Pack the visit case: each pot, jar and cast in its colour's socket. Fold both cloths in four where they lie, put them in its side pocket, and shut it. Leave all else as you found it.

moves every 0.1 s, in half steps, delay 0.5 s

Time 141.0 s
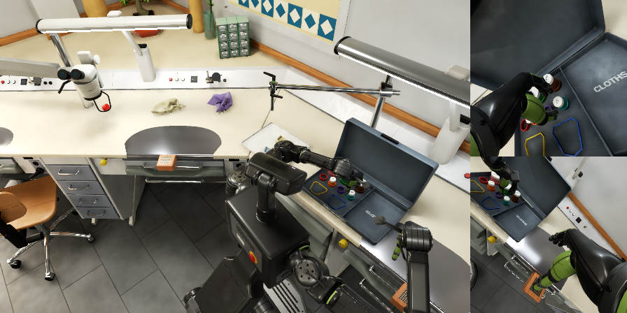C545 R624747382500600500562500578096t515488623i521606624m504606625r487607622l472604602e597740300 L614788476500600500422500438039t515480624i524426625m507426625r490460566l479461560e540760512

L434498562500492500500t500501500i500499500m500499500
L436498563500492500500e420498533
L436498563500494500500t500501500e419490527
L433498563500494500500
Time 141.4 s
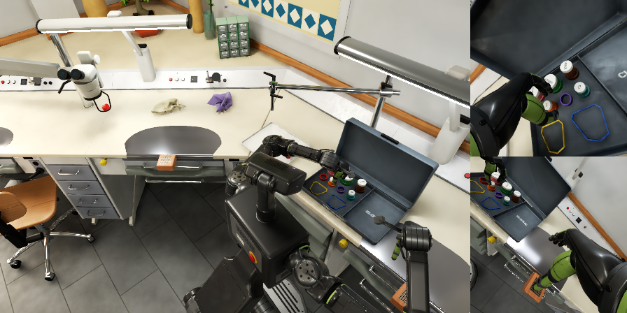C545 R623747382500600500562500578096t515488623i521606624m504606625r487607622l472604602e597740300 L600787489500600500425500434041t515481624i524425625m507425625r490460566l479461560e525760522

L437498562500494500500
L444500563500492500500
L450502562500492500500
L450502562499492501500
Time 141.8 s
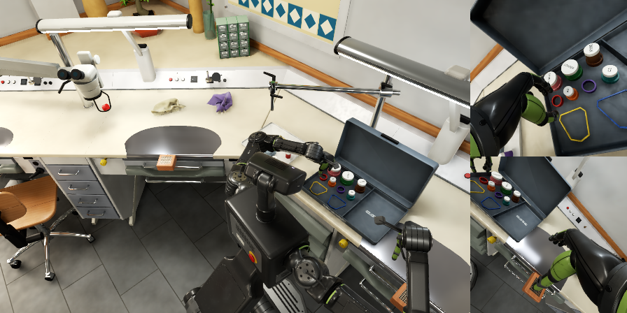C545 R623747382500600500562500578096t515488623i521606624m504606625r487607622l472604602e597740300 L587787503501600500428501430043t515482624i524424625m507424625r490460566l479461560e508760529

L451502561500492503500
L451500561501492501500
L450500562501492499500
L450502562500492500500
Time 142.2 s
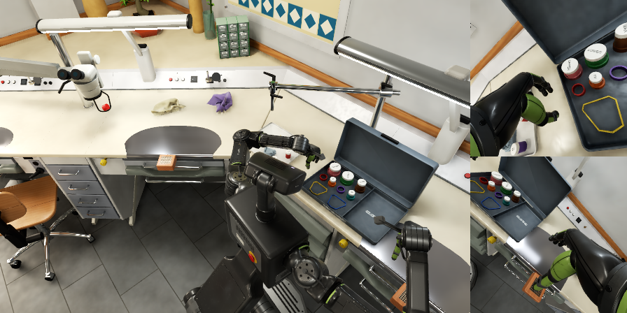C545 R623747382500600500562500578096t515488623i521606624m504606625r487607622l472604602e597740300 L575787516501600500432501426043t515482624i524424625m507424625r490460566l479461560e491759532

L452502559500492500500
L459504555500494500500
L467508546500496500500
L479512535
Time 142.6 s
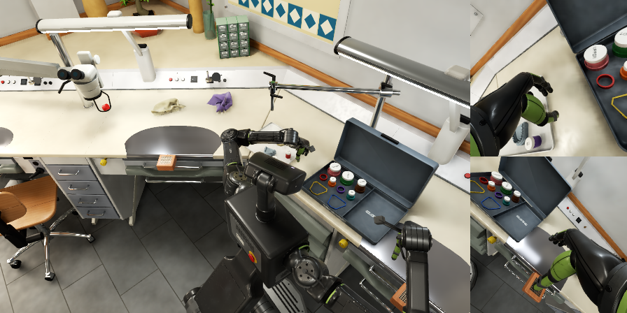C545 R623747382500600500562500578096t515488623i521606624m504606625r487607622l472604602e597740300 L564788529500600500437500423043t515482624i524424625m507424625r490460566l479461560e476757531

L489512525
L495508517
L498504509
hold
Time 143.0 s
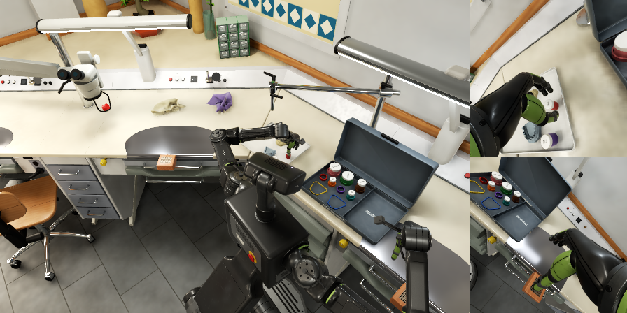C545 R623747382500600500562500578096t515488623i521606624m504606625r487607622l472604602e597740300 L556790541500600500440500420043t515482624i524424625m507424625r490460566l479461560e465755529

hold
hold
hold
hold
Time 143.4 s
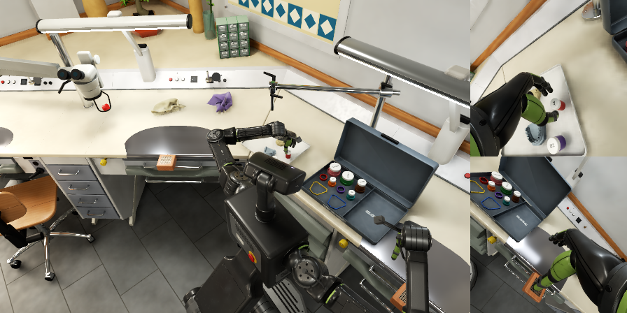C545 R623747382500600500562500578096t515488623i521606624m504606625r487607622l472604602e597740300 L554792545500600500440500420043t515482624i524424625m507424625r490460566l479461560e463754528

L501498499
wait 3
L500510497t500499500i500501500m500501500
L500522497m499500500
L500528500t500494500i499503500m500502500l500500499
